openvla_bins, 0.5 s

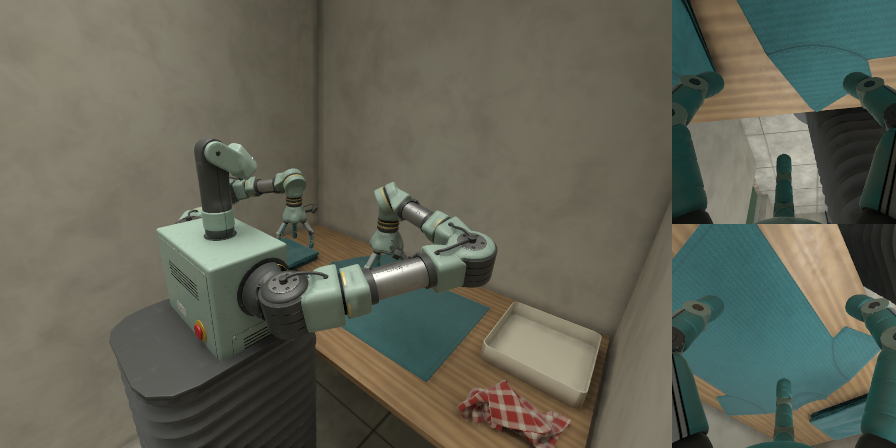R 141 155 929, -2 93 36, -93 -14 33, 118, tips 0 -66 147, 59 34 147, -58 34 147. L -157 69 1214, -2 94 35, 93 14 -33, 116, tips 0 65 147, 57 -33 147, -57 -33 147. Base. Camera 1531, 2 -93 -36

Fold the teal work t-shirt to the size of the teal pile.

171 163 125 129 77 110 184 128 132 127 123 125 127 132 126 127 136 146 155 129 78 107 182 128 126 127 126 129 128 130 129 128 128 128 128
